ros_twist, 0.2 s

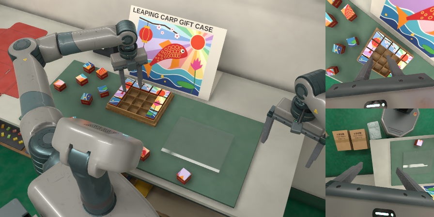R 579 -160 1051, -1 0 -100, -12 99 0, 128. L 529 474 899, 1 0 -100, 89 -45 1, 53. Base. Camera -91 -339 1921, 46 47 -75, 71 -70 -1

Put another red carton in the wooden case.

right_twist: {linear: {x: 0.000, y: 0.000, z: 0.000}, angular: {x: 0.00, y: 0.00, z: 0.00}}
right_gripper: {position: 0.128}
left_twist: {linear: {x: -0.144, y: 0.228, z: 0.000}, angular: {x: -0.04, y: 0.04, z: 1.80}}
left_gripper: {position: 0.050}
cmd_vel: {linear: {x: 0.000, y: 0.000}, angular: {z: 0.00}}
